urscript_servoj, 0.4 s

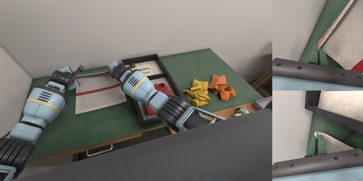R joints 62 -6 -34 46 -7 -43 103, 726 -44 854, 78 8 -62, -53 -43 -73, 5. L joints 61 12 -38 59 9 -49 -43, 729 199 861, 76 1 -65, -63 -24 -74, 3. Torso joints 482. Base. Head -15 52. Camera 131 -19 1397, 59 -16 -79, -26 -97 0
servoj([1.0879, -0.1130, -0.5924, 0.7998, -0.1145, -0.7469, 1.7903]) # right
rq_move(244) # right
servoj([1.0672, 0.2163, -0.6664, 1.0224, 0.1538, -0.8486, -0.7431]) # left
rq_move(248) # left
set_torso([0.482])
set_base([0.000, 0.000, 0.0000])
set_head([-0.2625, 0.9091])

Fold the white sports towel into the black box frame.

servoj([1.1998, -0.1776, -0.5766, 0.5070, -0.1103, -0.5887, 1.8028]) # right
rq_move(245) # right
servoj([1.1405, 0.1640, -0.6830, 0.8201, 0.2070, -0.7510, -0.8205]) # left
rq_move(253) # left
